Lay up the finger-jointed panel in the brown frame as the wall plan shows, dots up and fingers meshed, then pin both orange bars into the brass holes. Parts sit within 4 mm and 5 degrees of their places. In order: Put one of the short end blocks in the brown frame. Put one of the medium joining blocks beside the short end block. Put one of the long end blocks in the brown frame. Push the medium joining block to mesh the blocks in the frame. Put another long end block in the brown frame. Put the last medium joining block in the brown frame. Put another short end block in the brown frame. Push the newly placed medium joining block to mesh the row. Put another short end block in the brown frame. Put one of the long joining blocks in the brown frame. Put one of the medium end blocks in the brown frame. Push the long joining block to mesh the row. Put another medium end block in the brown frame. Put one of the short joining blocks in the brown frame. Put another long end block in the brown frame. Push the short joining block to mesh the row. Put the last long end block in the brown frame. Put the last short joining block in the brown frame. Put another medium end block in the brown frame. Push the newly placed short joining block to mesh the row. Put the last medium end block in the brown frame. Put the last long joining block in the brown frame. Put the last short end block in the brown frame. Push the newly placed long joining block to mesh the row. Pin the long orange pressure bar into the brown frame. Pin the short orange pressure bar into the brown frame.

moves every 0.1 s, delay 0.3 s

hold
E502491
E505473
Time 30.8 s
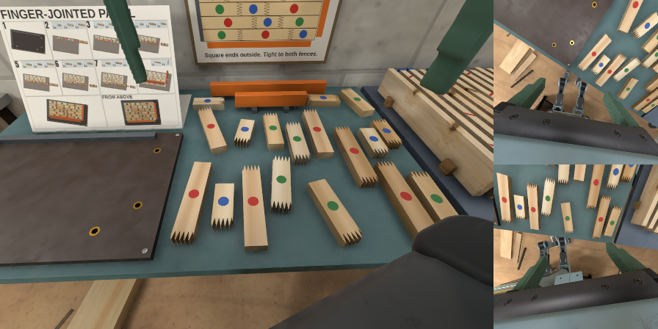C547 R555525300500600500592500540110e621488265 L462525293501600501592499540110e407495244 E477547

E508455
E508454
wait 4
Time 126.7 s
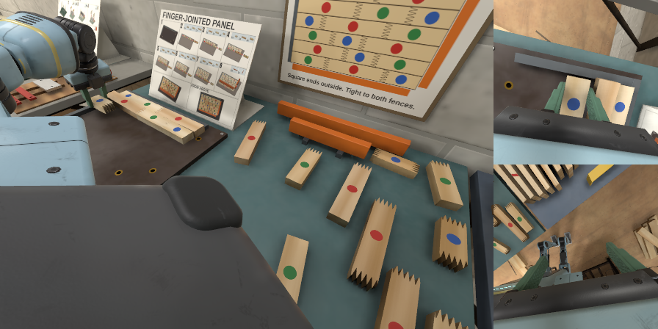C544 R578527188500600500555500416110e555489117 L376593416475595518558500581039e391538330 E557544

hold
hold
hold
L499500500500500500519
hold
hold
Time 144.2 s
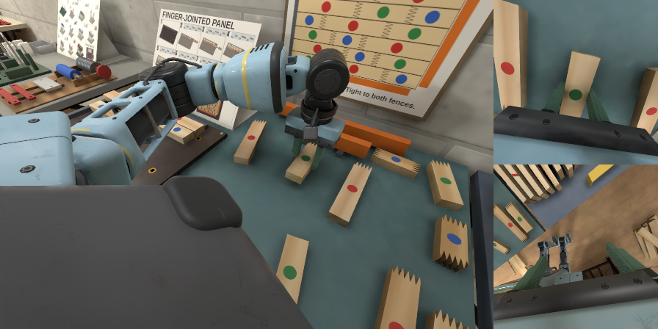C544 R578527188500600500555500416110e555489117 L535589347500600500417500556039e461551358 E557544

L453493511500478501500
L449500512499476501500
L448503513499475500500
L447503513500475500500
L446503513500475501500
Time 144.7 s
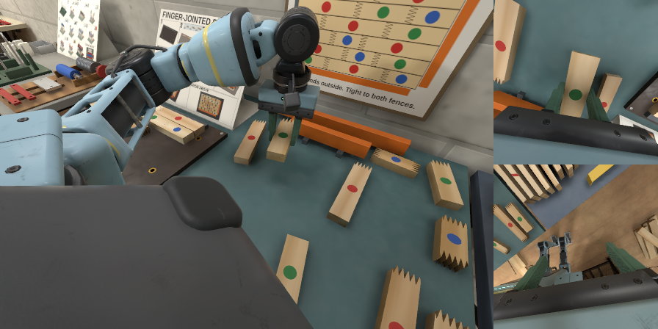C544 R578527188500600500555500416110e555489117 L514580352500600500403500526039e441547357 E557544

L447503512500475501500
L447503512500475500500
L447503513500475500500
L446502513500475500500e457494470
L446502512500475501500e460496468
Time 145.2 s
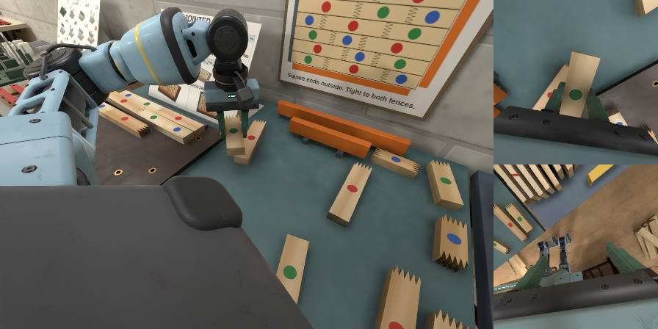C544 R578527188500600500555500416110e555489117 L486582358500600500402500479039e412544347 E557544

L447503512500476501500e464495467
L447503513500476501500e468495467
L450503512500477500500e474495469
L454502511501478500500e479496472
L465502508501483501500e485497479
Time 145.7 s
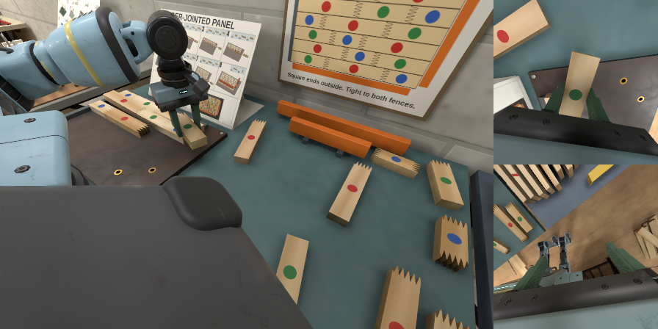C544 R578526188500600500555500416110e555489117 L457583365500600500422500437039e391540329 E557544

L477501505500489501500e492498488
L489501502e497499495
L497500501500499500500e498502498
Le500500500
hold
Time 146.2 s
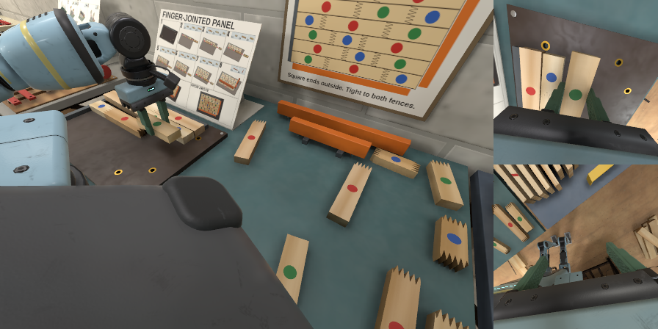C544 R578526188500600500555500416110e555489117 L441584368500600500442500419039e383539320 E557544

hold
hold
hold
L501510498
L502521497
L500525499
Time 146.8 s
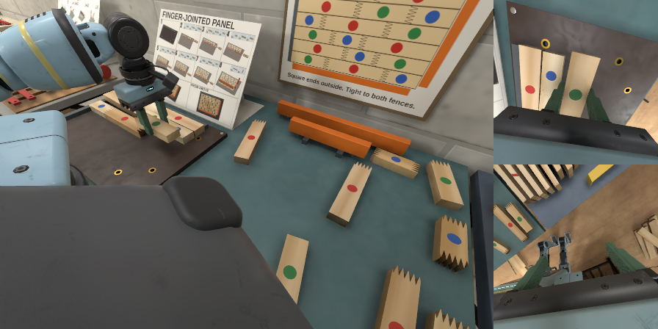C544 R578527188500600500555500416110e555489117 L441584368500600500442500419039e383539320 E557544

L497523501e498504498
L493515504
L490506507
L490502507
L493501505
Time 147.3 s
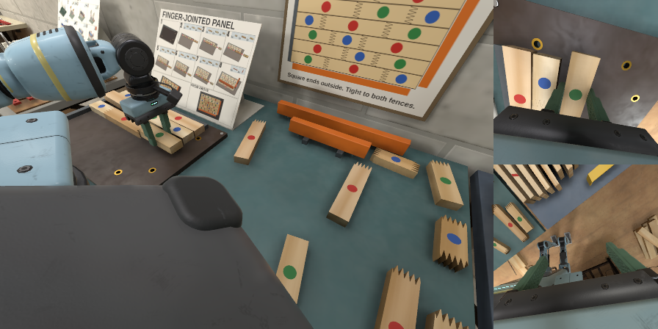C544 R578527188500600500555500416110e555489117 L441595368500600500442500419039e383540319 E557544

L496501503
hold
hold
hold
L499500501500500500500
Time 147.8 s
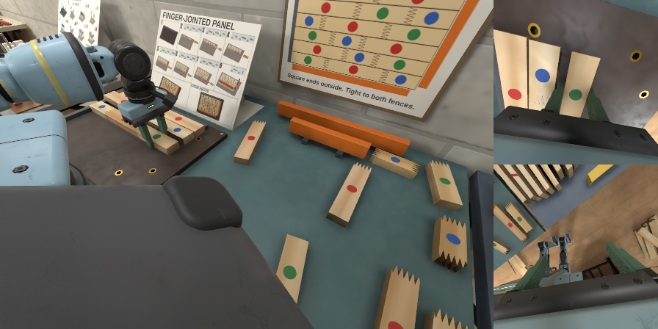C544 R578527188500600500555500416110e555489117 L437596371501600500442500419039e382540318 E557544

hold
hold
hold
L500500500
hold
hold
hold
L500500500500500500519
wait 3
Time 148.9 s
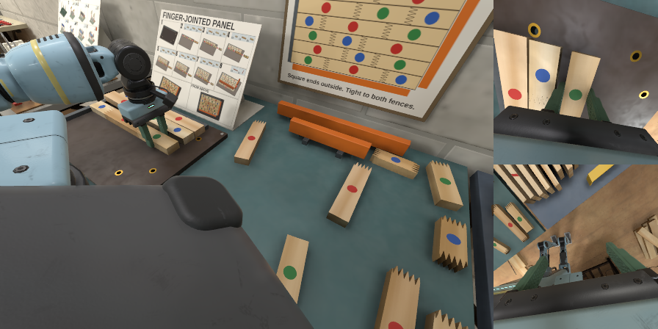C544 R578527188500600500555500416110e555489117 L438596371501600500442500418041e382540318 E557544

L500498500
L498492500
L496485499501500501500
L493480500
L488480502
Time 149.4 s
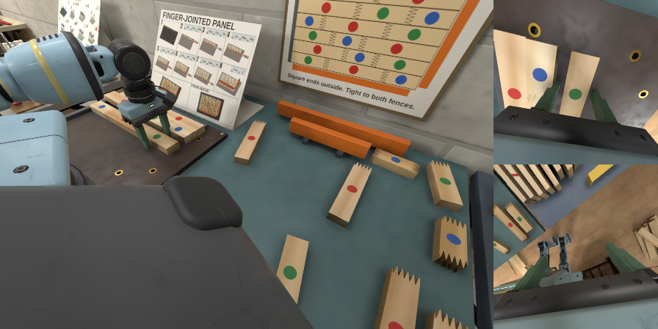C544 R578527188500600500555500416110e555489117 L437595370501600500442500419058e382540318 E557544

L474488505
L459496507e491502483
L447500508e489502478
L442501509e490502479
L447502508
